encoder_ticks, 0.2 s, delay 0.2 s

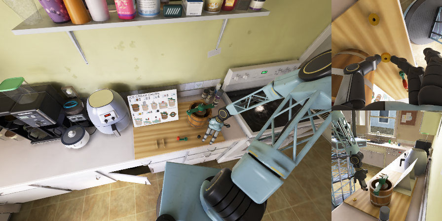R joints 40 54 29 125 -59 17 -132, 545 -78 99, 0 16 -99, -98 18 3, 23, tips 0 -27 176, 30 103 172, 0 20 178, -30 103 172. Torso joints 744. Camera 14 213 1027, 60 8 -80, 13 -99 0
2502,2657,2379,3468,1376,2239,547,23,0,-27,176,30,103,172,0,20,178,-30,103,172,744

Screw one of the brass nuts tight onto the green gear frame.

2512,2651,2391,3472,1383,2247,540,8,0,-18,173,30,96,176,0,7,173,-30,95,176,744
